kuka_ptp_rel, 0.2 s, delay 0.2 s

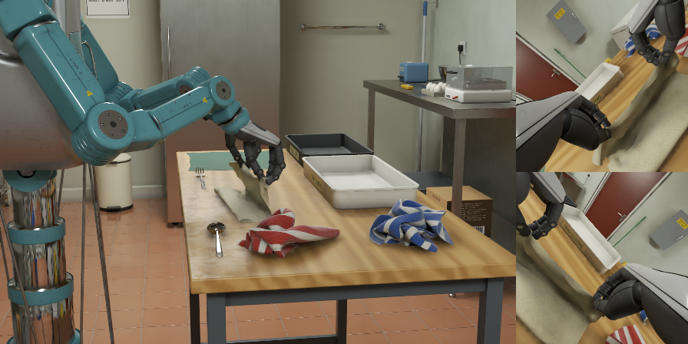R joints 29 19 -41 97 12 -70 32, 506 -106 88, 5 1 -100, 98 21 5, 0, tips 16 46 122, 22 57 125, 5 54 124. L joints 26 13 -43 100 0 -78 41, 482 77 87, 6 0 -100, -100 7 -6, 0, tips 16 -44 122, 23 -56 125, 4 -54 124. Torso joints 458. Base. Camera 292 -1652 437, 13 97 -21, 99 -13 -1

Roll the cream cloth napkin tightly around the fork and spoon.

R: PTP_REL {A1 -2.41, A2 1.67, A3 -0.18, A4 3.50, A5 -0.34, A6 -0.05, A7 0.25}
R: GRIP(0.1)
L: PTP_REL {A1 -1.98, A2 0.67, A3 -1.66, A4 2.73, A5 -2.43, A6 -1.01, A7 2.68}
